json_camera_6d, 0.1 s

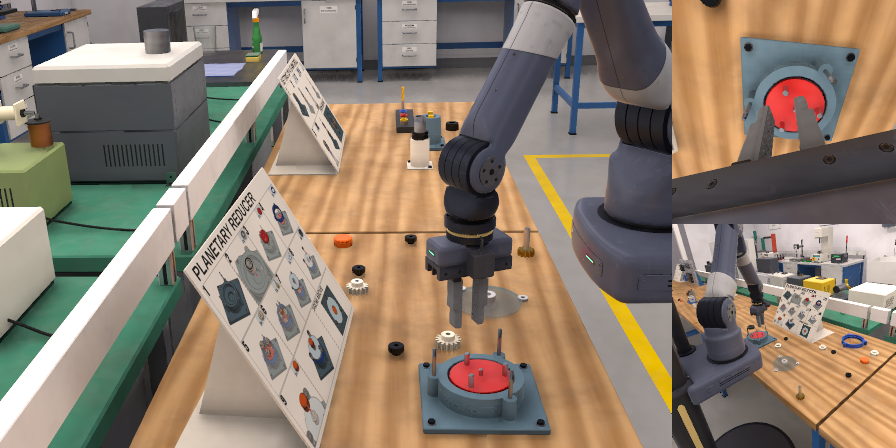R 186 131 1139, 3 94 35, 95 -14 29, 24. Base. Camera 655, -3 -93 -36
{"arm": {"position": [0.186, 0.131, 1.139], "rotation": [-0.323, -0.326, 0.889, 0.946, -0.139, 0.293], "gripper": 0.024}, "base": [0.000, 0.000, 0.000]}

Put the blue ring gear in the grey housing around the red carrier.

{"arm": {"position": [0.161, 0.114, 1.183], "rotation": [-0.420, -0.311, 0.853, 0.907, -0.181, 0.380], "gripper": 0.024}, "base": [0.000, 0.000, 0.000]}
